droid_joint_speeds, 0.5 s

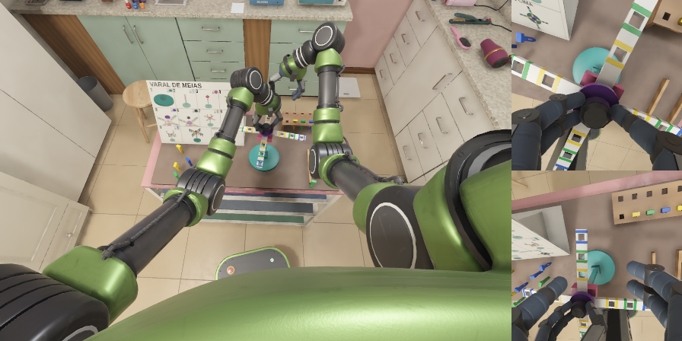R joints 13 36 85 50 -105 114, 676 -254 337, 9 13 -99, -29 -95 -15, 65, tips 0 -42 145, 12 41 147, -12 41 147. L joints -32 39 67 34 -86 123, 595 -169 261, 0 1 -100, -5 -100 -1, 28, tips 0 23 145, 12 -21 147, -12 -23 147. Torso joints 750. Base. Camera 97 -16 934, 43 -9 -90, -22 -98 0

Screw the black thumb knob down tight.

[0.00, 0.00, -0.01, 0.00, 0.00, 0.00, 0.48, 0.000, 0.000, 0.000, 0.000, 0.000, 0.000, 0.000, 0.000, 0.000, -0.13, -0.16, 0.27, -0.82, 0.40, 1.39, 0.77, 0.000, -0.006, 0.000, 0.000, 0.006, 0.000, 0.000, 0.004, 0.000, 0.000, 0.000, 0.000, 0.000]
